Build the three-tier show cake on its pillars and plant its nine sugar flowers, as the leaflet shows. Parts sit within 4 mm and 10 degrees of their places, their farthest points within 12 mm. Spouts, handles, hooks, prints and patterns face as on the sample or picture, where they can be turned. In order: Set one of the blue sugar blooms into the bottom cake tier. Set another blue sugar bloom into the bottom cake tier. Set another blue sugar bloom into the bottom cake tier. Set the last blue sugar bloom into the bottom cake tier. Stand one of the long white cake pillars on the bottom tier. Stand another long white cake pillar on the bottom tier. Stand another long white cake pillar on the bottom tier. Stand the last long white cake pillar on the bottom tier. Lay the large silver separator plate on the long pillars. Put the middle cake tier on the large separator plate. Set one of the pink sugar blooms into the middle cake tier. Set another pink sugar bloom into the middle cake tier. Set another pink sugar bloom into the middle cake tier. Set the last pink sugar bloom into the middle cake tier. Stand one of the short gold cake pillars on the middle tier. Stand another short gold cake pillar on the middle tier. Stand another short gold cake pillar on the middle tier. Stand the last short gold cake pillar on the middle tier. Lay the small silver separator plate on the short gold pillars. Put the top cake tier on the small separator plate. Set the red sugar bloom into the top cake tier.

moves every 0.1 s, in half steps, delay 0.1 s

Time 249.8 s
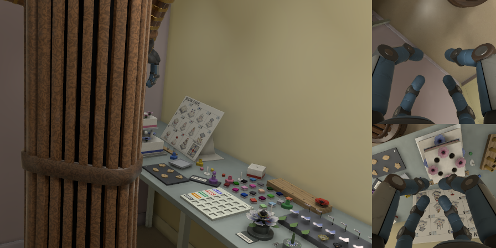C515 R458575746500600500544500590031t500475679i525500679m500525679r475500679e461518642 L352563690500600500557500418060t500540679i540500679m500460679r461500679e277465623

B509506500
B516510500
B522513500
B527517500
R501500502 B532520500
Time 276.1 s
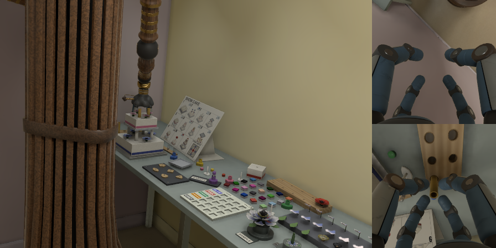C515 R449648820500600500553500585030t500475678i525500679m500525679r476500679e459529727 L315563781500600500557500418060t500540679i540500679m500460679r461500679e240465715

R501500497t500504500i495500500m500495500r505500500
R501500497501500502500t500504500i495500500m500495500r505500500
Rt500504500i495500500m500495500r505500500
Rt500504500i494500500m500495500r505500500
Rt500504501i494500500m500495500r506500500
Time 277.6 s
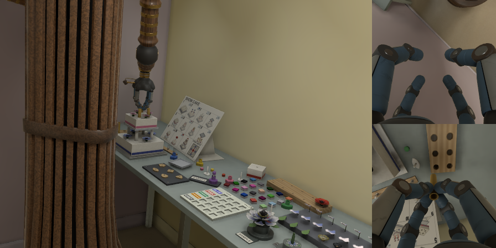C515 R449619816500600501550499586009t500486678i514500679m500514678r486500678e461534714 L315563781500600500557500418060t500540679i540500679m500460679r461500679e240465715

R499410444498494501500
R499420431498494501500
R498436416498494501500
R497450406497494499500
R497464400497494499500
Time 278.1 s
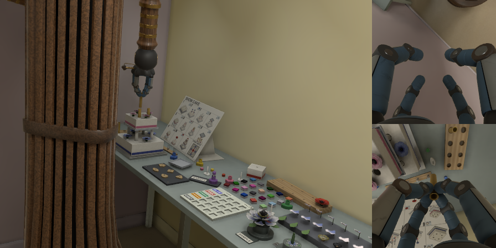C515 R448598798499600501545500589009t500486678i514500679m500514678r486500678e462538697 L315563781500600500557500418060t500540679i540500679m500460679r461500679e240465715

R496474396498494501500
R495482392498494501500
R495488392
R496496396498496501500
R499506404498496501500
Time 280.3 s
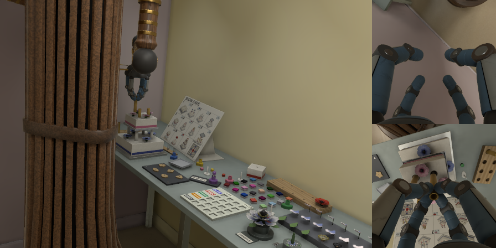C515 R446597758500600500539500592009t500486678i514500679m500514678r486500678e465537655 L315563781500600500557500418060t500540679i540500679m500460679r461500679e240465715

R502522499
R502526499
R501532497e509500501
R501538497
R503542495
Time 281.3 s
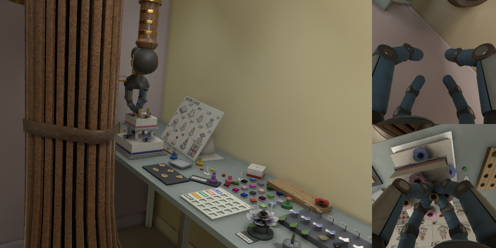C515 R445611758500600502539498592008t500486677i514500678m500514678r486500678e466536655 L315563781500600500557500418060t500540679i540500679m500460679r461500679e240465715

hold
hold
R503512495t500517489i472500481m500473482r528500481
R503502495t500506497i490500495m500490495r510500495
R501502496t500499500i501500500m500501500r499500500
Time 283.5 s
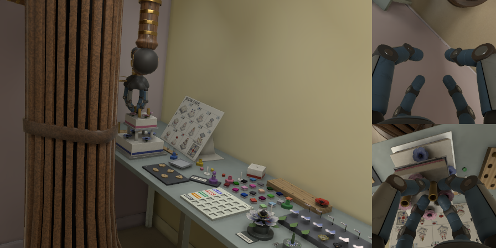C515 R445611758500600502539499592027t500476679i524500679m500524679r476500679e466536655 L315563781500600500557500418060t500540679i540500679m500460679r461500679e240465715

R500448500t500498500i502500500m500502500r498500500
R490454520
R478474543
R466496564
R458512579
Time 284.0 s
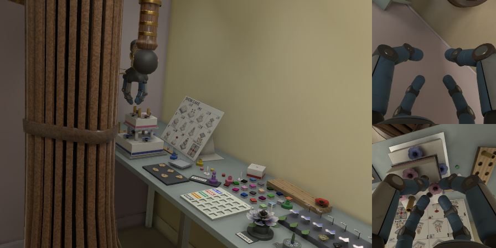C515 R442602765500600502539498592031t500474679i525500679m500525679r475500679e465538660 L315563781500600500557500418060t500540679i540500679m500460679r461500679e240465715

R455520582
R457522581500500500500
R457524577
R457528577
R459538574501498502500
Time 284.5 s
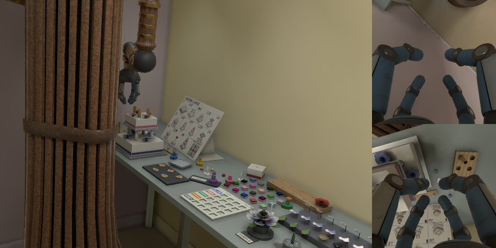C515 R429609788501600501539499592031t500474679i526500679m500525679r474500679e461539685 L315563782500600500557500418060t500540679i540500679m500460679r461500679e240465715

R462546571
R466556564501500502500
R469566554
R477574539
R486576523
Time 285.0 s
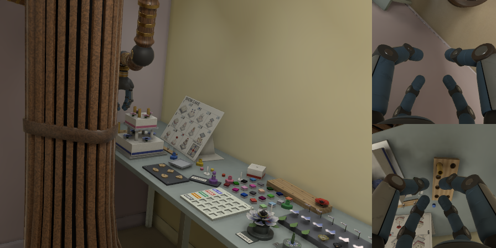C515 R419624806501600499539501592031t500474679i526500679m500525679r474500679e456535709 L315563782500600500557500418060t500540679i540500679m500460679r461500679e240465715

R495560510
R500538500
R501518496
hold
hold
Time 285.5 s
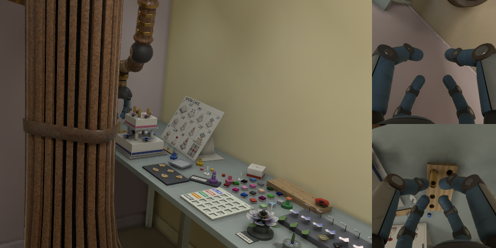C515 R417636809500600500539500592031t500474679i526500679m500525679r474500679e454533717 L315563781500600500557500418060t500540679i540500679m500460679r461500679e240465715

hold
R502510499
R503524497
R503534495
R501540497
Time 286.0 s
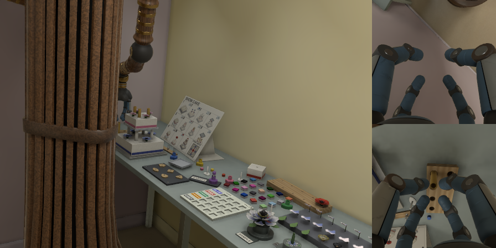C515 R417640809500600500539500592031t500474679i526500679m500526679r474500679e454533717 L315563781500600500557500418060t500540679i540500679m500460679r461500679e240465715

R501534497
R501524497t500503500i497500500m500497500r504500500
R503514495t500506500i494500500m500495500r506500500
R501504497m500495500
R501500497t500506500i494500500m500494500r506500500
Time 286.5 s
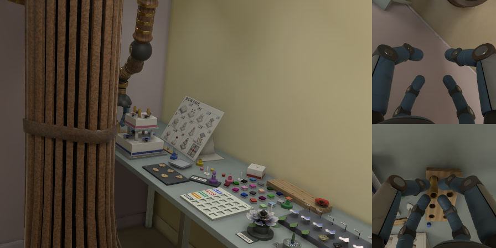C515 R417648809500600500539500592025t500478679i523500679m500523679r478500680e452531721 L315563782500600500557500418060t500540679i540500679m500460679r461500679e240465715

Rt500506500i494500500m500494500r506500500
Rt500506500i494500500m500494500r506500500
Rt500506499i494500499m500494499r507500499
Rt500502499i497500499m500498499r503500499
Rt500510493i484500490m500484490r516500490
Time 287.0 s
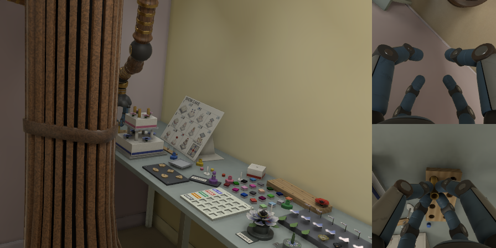C515 R417648809500600500539500592013t500485680i517500680m500517680r484500680e452531721 L315563781500600500557500418060t500540679i540500679m500460679r461500679e240465715

R503484497t500519487i471500480m500471480r529500480
R503456497t500526482i463500472m500463472r537500471
R503436497t500524484i465500474m501465474r536501473
R503428495
R504420492i466499474
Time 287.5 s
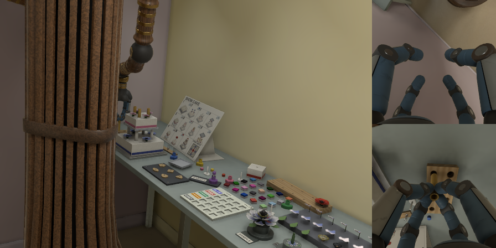C515 R418637809499600501539500592009t500487678i514501678m499515678r486500679e454533717 L315563781500600500557500418060t500540679i540500679m500460679r461500679e240465715

R509408489499498498500
R515402482
R522402476498498501500
R531408465498498501500
R538416456
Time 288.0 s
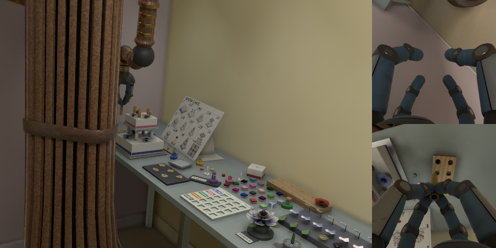C515 R421612805499600501537499593009t500487678i514501678m499515678r486500679e457536707 L315563781500600500557500418060t500540679i540500679m500460679r461500679e240465715

R548428447497498499500
R558440437497498499500
R562454432497498499500
R567466426i466498475m502465474r536502473
R570476423499498498500
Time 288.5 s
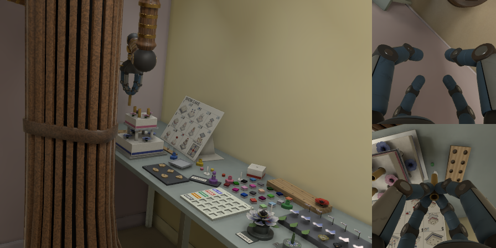C515 R435595789499600501536500593009t500487678i514501678m499515678r486500679e461539690 L315563781500600500557500418060t500540679i540500679m500460679r461500679e240465715

R569484421
R570494423497498499500
R568502425
R554512441
R533522464
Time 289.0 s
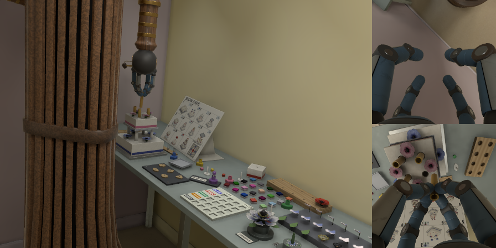C515 R454592768499600500534500594009t500487678i514500678m499515678r486500679e463539667 L315563781500600500557500418060t500540679i540500679m500460679r461500679e240465715

R515522482
hold
hold
hold
hold
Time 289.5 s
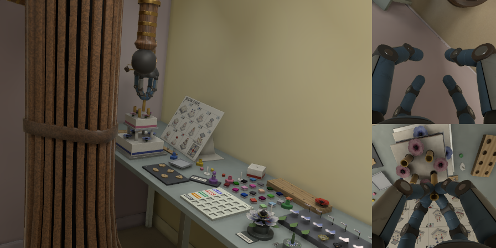C515 R456596766500600500534500594009t500487678i514500678m499515678r486500679e463538662 L315563782500600500557500418060t500540679i540500679m500460679r461500679e240465715

R501510496501498497500
R500520494
R501524496501500497500
R501524497
R501526497
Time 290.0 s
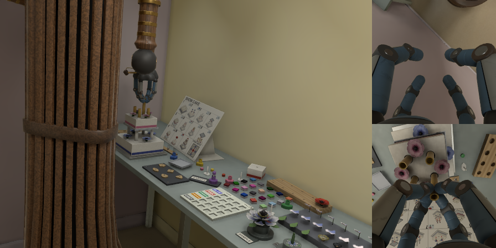C515 R456600765502600500534499594009t500487678i514500678m499515678r486500679e464538661 L315563781500600500557500418060t500540679i540500679m500460679r461500679e240465715

R501530497
R501538497
R503540497
R503536497
R501530497
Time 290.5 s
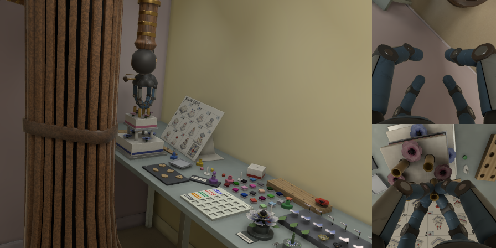C515 R456609765502600500534499594009t500487678i514500678m499515678r486500679e464538661 L315563781500600500557500418060t500540679i540500679m500460679r461500679e240465715

R501524497
R501524496t500524484i465500474m501465475r535500473
R503526497
R503524497
hold
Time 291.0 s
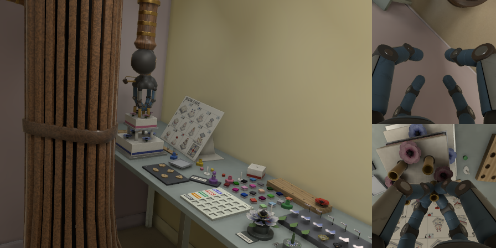C515 R456611765502600501534498594008t500487678i514500678m499515678r486500678e464538661 L315563781500600500557500418060t500540679i540500679m500460679r461500679e240465715

hold
R503512497t500513493i481500489m500481489r519500489
R503502495t500501500i499500500m500499500r501500500
R501502497t500499500i501500500m500501500r499500500
Rt500499499i501500499m500501499r499500499
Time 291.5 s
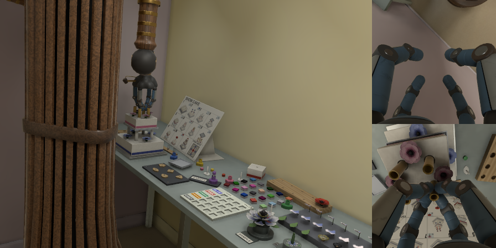C515 R456610765502600501534499594011t500485679i515501679m499516679r484499679e464538661 L315563781500600500557500418060t500540679i540500679m500460679r461500679e240465715

Rt500498499i501500499m500501499r499500499
Rt500498499i502500499m500502499r498500499
Rt500493500i507500500m501507500r494500500
Ri508500501m501508501r492501501
Rt500495501i506500501m501505501r495501501
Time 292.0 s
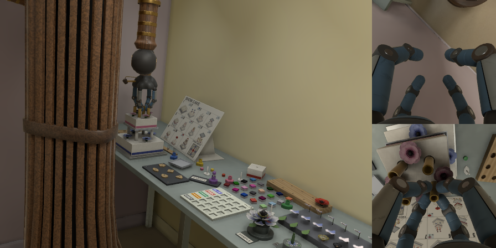C515 R456611765502600501534499594021t500480678i520500678m499520678r480499678e464538661 L315563781500600500557500418060t500540679i540500679m500460679r461500679e240465715

Ri502500501m500501501
hold
hold
R503470497
R503444501t500497500i503500500m500503500r497500500
R505438522501502502500t500491500i509500500m500509500r492500500
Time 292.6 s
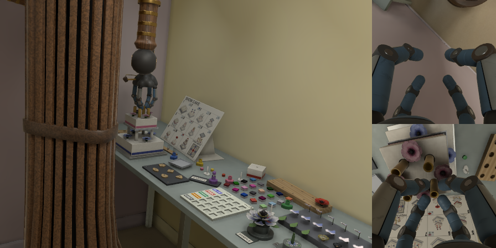C515 R456606765502600501534499594027t500477679i523500679m500523679r476500679e464538661 L315563781500600500557500418060t500540679i540500679m500460679r461500679e240465715

R507444548t500486500i514500500m500514500r486500500
R512454576499504503500t500483500i517500500m500517500r483500500
R515464592499506503500t500483500i519500500m500519500r481500500
R512474576498504501500t500482500i519500500m500519500r481500500
R507484548498502501500t500482500i519500500m500519500r481500500
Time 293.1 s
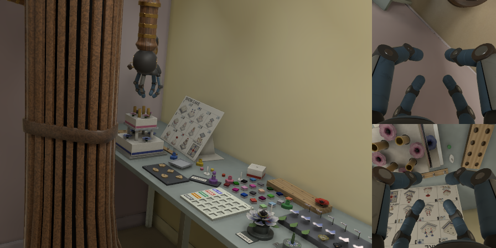C515 R459593784500600501537499593069t500455679i543501679m500544679r456500679e463539678 L315563782500600500557500418060t500540679i540500679m500460679r461500679e240465715

R504492520t500486500i515499500m500515500r485500500
hold
hold
Ri502500500
B499500500
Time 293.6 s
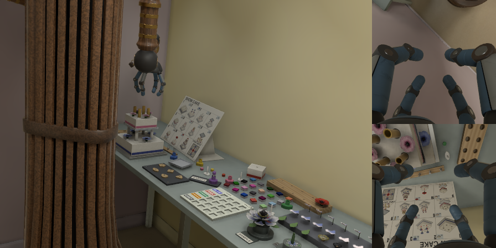C515 R459592788500600500538500593103t500439679i561500679m500561679r439500679e463539685 L315563781500600500557500418060t500540679i540500679m500460679r461500679e240464715

B493498500
B483494500
B471489500
B460485500
B451482500
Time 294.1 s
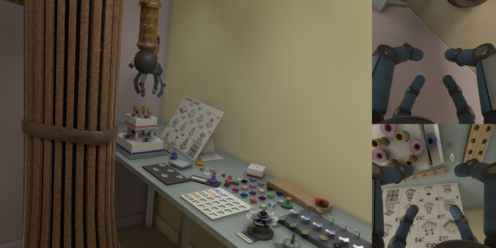C515 R460593780500600499538501593103t500439679i561500679m500561679r439500679e464539677 L316563773500600499557499418060t500540679i540500679m500460679r461500679e241464707

B445480501
B442479501
B442479500
B446481500
B451483500
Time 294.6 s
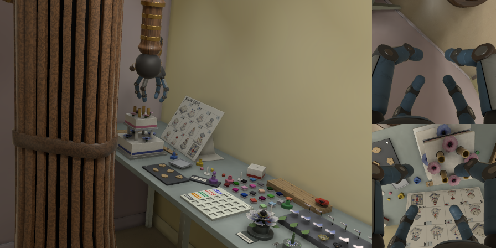C515 R466592745500600500538500593103t500439679i561500679m500561679r439500679e470539646 L322562738500600500557500418060t500540679i540500679m500460679r461500679e246464675

B458485500
B467488500
B478492501
B490496501
B496495500
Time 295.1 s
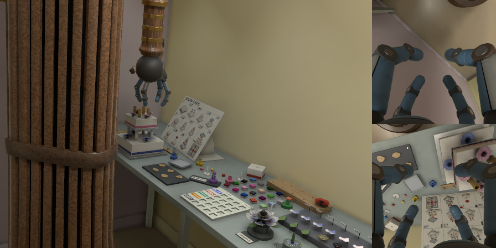C515 R469592725500600500537500593103t500439679i561500679m500561679r439500679e473539624 L325562718500600500557500418060t500540679i540500679m500460679r461500679e250465654

B493486499
B485475500
B478464500
B473456500
B469450500
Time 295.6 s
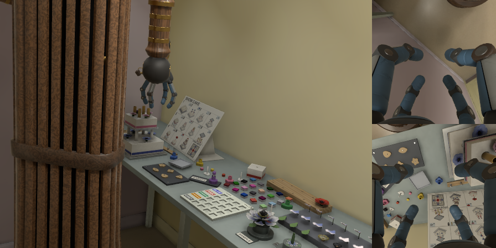C515 R480593718500600499537501593103t500439679i561500679m500561679r439500679e482539616 L336564712501600499557499418060t500540679i540500679m500460679r461500679e259465646

B467448500
B468449499
B471453500
B475459500
B480466500
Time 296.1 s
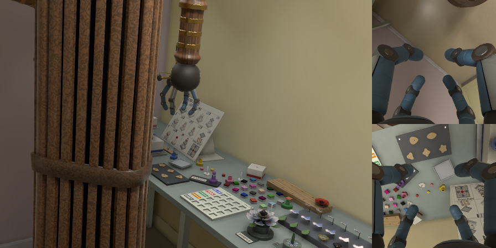C515 R505592694500600500537500593103t500439679i561500679m500561679r439500679e507539594 L361562688500600500557500418060t500540679i540500679m500460679r461500679e283465624

B485476499
B491487500
hold
hold
hold
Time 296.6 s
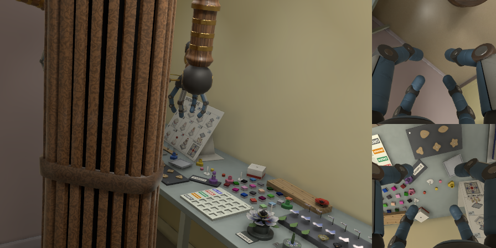C515 R513592687499600500537500593103t500439679i561500679m500561679r439500679e517539585 L369562681500600500557500418060t500540679i540500679m500460679r461500679e293465615

hold
hold
hold
hold
hold
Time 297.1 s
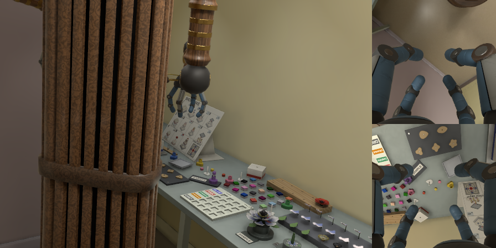C515 R512592688500600500537500593103t500439679i561500679m500561679r439500679e516539585 L369563681500600500557500418060t500540679i540500679m500460679r461500679e293465615

hold
hold
R500502500 L502502499
R503514497e501514502 L503512497e501516502
R504530494e501532502 L504528494e500532500
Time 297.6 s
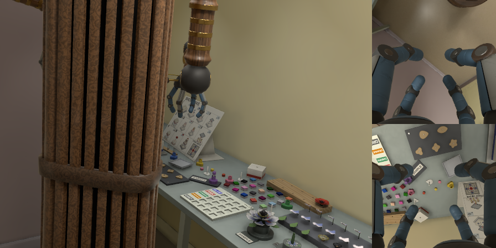C515 R512593688500600500537500593103t500439679i561500679m500561679r439500679e517539585 L368564681500600500557500418060t500540679i540500679m500460679r461500679e293465615

R503542495e501542502 L504542494e500542500
R503550497e499542503 L503550497e503546501
R501548497e499540503 L501546497e503544501
R502540499e501540502 L499538498e500540500
R501536497e501540504 L499536498e500538500
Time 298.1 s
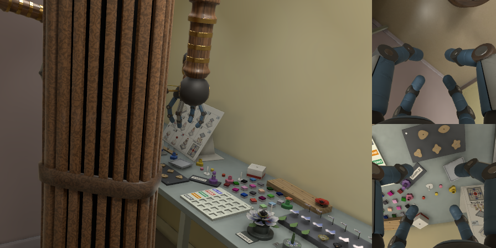C515 R512606688500600500538500593103t500439679i561500679m500561679r439500679e516550585 L369576681500600500557500418060t500540679i540500679m500460679r461500679e294476615

R501536497e499540503 L501536497e501540502
R501530497e499540504 L503526497e499534503
R503514497e500528506 L503512497e497520503
hold
hold
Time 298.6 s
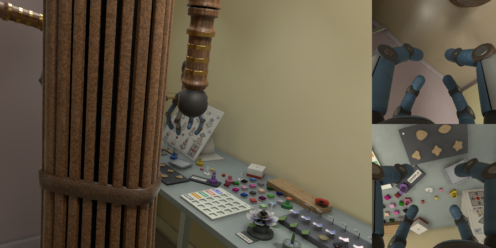C515 R512613688500600500538500593103t500439679i561500679m500561679r439500679e517560585 L368583681500600500557500418060t500540679i540500679m500460679r461500679e293485615

hold
hold
R501508510500502500500
R502518525500504500500
R503534543500510500500
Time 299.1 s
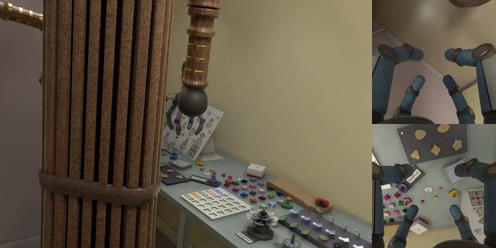C515 R512614690500600500538500592103t500439679i561500679m500561679r439500679e517560586 L368583681500600500557500418060t500540679i540500679m500460679r461500679e293485615

R504550560500514500500
R503560568502518499500
R502566566503520501500
R503574556503520501500
R503580547502520499500
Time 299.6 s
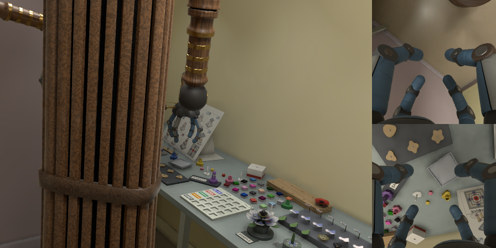C515 R513630707500600499552501585103t500439679i561500679m500561679r439500679e517558601 L369583681500600500557500418060t500540679i540500679m500460679r461500679e293485615

R503584535504518499500
R504580524504516501500
R501560510503510501500
R501538502503506501500
R502518499
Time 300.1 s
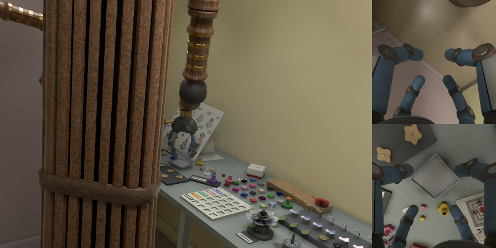C515 R513650715500600499564501577103t500439679i561500679m500561679r439500679e516555613 L368583681500600500557500418060t500540679i540500679m500460679r461500679e293485614

hold
hold
R501512497
R501526497
R501538497
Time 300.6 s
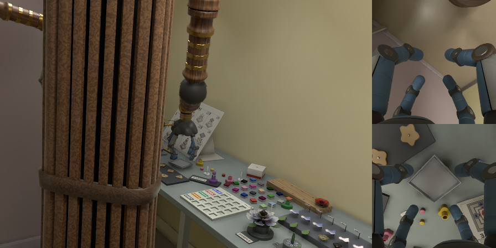C515 R513654715500600500564500577103t500439679i561500679m500561679r439500679e516555614 L368583681500600500557500418060t500540679i540500679m500460679r461500679e293485614

R501544497
R501538497
R502528499502500499500t500503500i498500500m500498500r503500500
R503516497t500505500i495500500m500495500r505500500
hold
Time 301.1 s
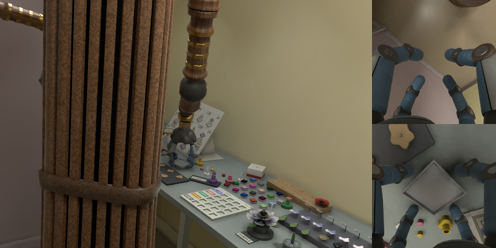C515 R513664715500600500564500577101t500440679i561500679m500561679r440500679e516553618 L368583681500600500557500418060t500540679i540500679m500460679r461500679e293485615

R501500496t500505500i495500500m500495500r505500500
Rt500505500i495500500m500495500r505500500
Rt500505500i495500500m500495500r505500500
Rt500505500i495500500m500495500r505500500
Rt500505500i495500500m500495500r505500500
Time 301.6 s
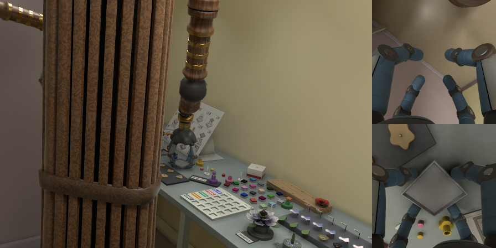C515 R513664715500600500564500577086t500448679i553500679m500553679r447500679e516553618 L368583681500600500557500418060t500540679i540500679m500460679r461500679e293485615

Rt500503499i497500499m500496499r504500499
R501498497t500508498i489500497m500488497r512500497
R501490497t500513496i481500494m500480494r519500494
R502476499t500515495i479500493m500478493r521500493
R500450500500502500500
R498428501500504500500i480500494
